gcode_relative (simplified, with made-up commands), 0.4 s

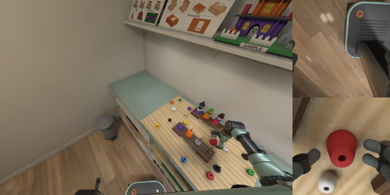R 391 -551 838, 1 0 -100, 94 -34 1, 59, tips 0 -38 138, 12 38 140, -12 38 140. L 124 249 806, 0 0 -100, -1 -100 0, 126, tips 0 75 145, 12 -74 147, -12 -74 147. Base. Camera 132 -6 1614, 70 -4 -71, -5 -100 0

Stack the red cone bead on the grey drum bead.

T1 G91 G1 X-0.4 Y0.7 Z-22.0 A0.0 B0.0 C0.0 S53.2
T1 M100 (thumb) 0.0 0.8 -1.7
T1 M100 (index) 0.0 -2.3 -4.1
T1 M100 (middle) 0.0 -2.5 -4.1
T2 G91 G1 X0.0 Y0.5 Z-0.1
